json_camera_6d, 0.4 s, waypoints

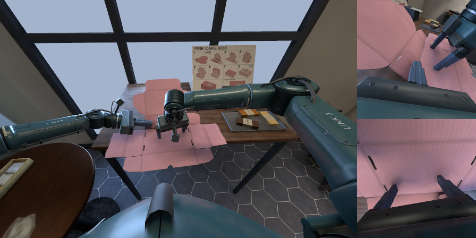R -30 62 538, -9 55 83, -94 22 -25, 104. L -135 21 554, 88 9 46, 31 63 -71, 0. Base. Head -6 42. Camera 1262, 0 -75 -67
{"right": {"position": [-0.030, 0.062, 0.538], "rotation": [0.314, 0.810, -0.495, -0.945, 0.217, -0.245], "gripper": 0.104}, "left": {"position": [-0.135, 0.021, 0.554], "rotation": [0.358, -0.772, -0.525, 0.308, 0.628, -0.714], "gripper": 0.000}, "base": [0.000, 0.000, 0.000], "head": [-0.106, 0.732]}

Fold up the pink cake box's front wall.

{"right": {"position": [-0.029, 0.074, 0.546], "rotation": [0.303, 0.806, -0.509, -0.948, 0.197, -0.252], "gripper": 0.104}, "left": {"position": [-0.185, -0.016, 0.520], "rotation": [0.346, -0.768, -0.540, 0.285, 0.634, -0.719], "gripper": 0.000}, "base": [0.000, 0.000, 0.000], "head": [-0.107, 0.722]}
